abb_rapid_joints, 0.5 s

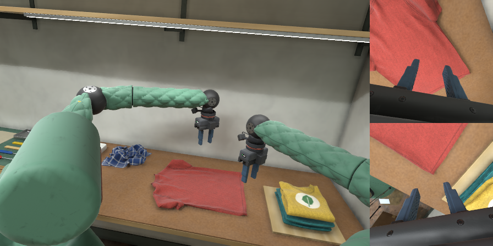R joints 112 43 -100 105 107 -91 -7, 749 -166 173, -1 0 -100, 92 -38 -1, 45. L joints 113 27 -105 80 109 -89 -68, 897 99 193, 1 0 -100, 89 -46 1, 45. Torso joints 448. Base. Camera -99 -338 680, 82 46 -35, 51 -86 7
T_ROB_R: MoveAbsJ [112.3,42.8,-100.2,104.9,106.7,-90.7,-6.8], vmax, fine, tool0;
T_ROB_R: g_MoveTo 45.2;
T_ROB_L: MoveAbsJ [112.5,27.2,-104.7,79.5,109.4,-89.2,-67.6], vmax, fine, tool0;
T_ROB_L: g_MoveTo 45.2;
Set_torso [447.8];
Set_base [0.0,0.0,0.0];

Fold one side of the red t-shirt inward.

T_ROB_R: MoveAbsJ [112.0,41.9,-98.1,103.8,106.9,-92.6,-25.1], vmax, fine, tool0;
T_ROB_L: MoveAbsJ [118.0,38.8,-107.0,94.3,110.9,-89.2,-46.6], vmax, fine, tool0;
Set_torso [446.5];
Set_base [0.0,0.1,0.0];
